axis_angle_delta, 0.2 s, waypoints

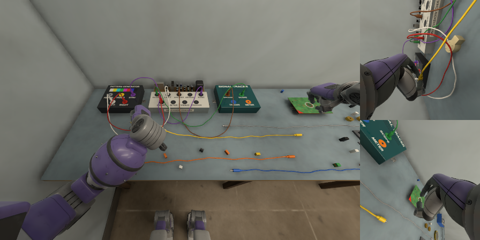R 482 -559 951, 0 -48 -88, 100 0 0, 8, tips 18 31 106, 18 63 108, 7 44 74, -10 40 66. L 427 195 910, 13 73 -67, -98 18 0, 2, tips 17 -34 107, 19 -57 108, 6 -45 64, -10 -43 56. Base. Head 0 55. Camera 150 0 1325, 57 0 -82, 0 -100 0

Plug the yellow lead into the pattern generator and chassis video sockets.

right position: -1.5 -0.4 -3.1; rotation: -1.00 0.00 0.08 6.0; gripper: 0.8; thumb: 0.0 0.1 0.0; index: 0.0 0.0 0.0; middle: 0.0 0.0 0.1; ring: 0.0 0.0 -0.1
left position: 0.0 0.1 0.0; rotation: 0.03 0.12 0.99 0.5; gripper: 0.0; thumb: 0.0 -0.5 -0.3; index: 0.1 0.4 -0.2; middle: 0.0 0.0 -0.1; ring: 0.0 0.1 0.0
base: 0.0 0.0 0.0
head: 0.2 -0.6
